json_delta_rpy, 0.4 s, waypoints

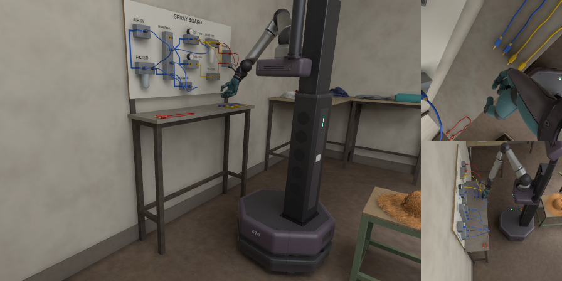R 474 71 879, 9 91 -40, 36 -41 -84, 10, tips 18 29 107, 18 65 108, 6 44 74, -10 40 66, -22 39 60. Base. Camera -670 1207 996, 71 -66 -25, -67 -74 2

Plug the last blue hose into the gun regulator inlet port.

{"arm": {"position": {"x": 74.4, "y": -81.6, "z": -50.0}, "rotation": {"roll": -29.8, "pitch": -19.4, "yaw": 27.4}, "thumb": {"thumb_x": -0.3, "thumb_y": -0.8, "thumb_z": 0.1}, "index": {"index_x": 0.0, "index_y": -0.2, "index_z": 0.0}, "middle": {"middle_x": 0.0, "middle_y": 0.1, "middle_z": 0.2}, "ring": {"ring_x": -0.1, "ring_y": 0.2, "ring_z": -0.8}, "little": {"little_x": 0.2, "little_y": 0.2, "little_z": -0.4}}, "base": {"forward": 0.4, "left": 0.0, "turn_left": -0.1}}
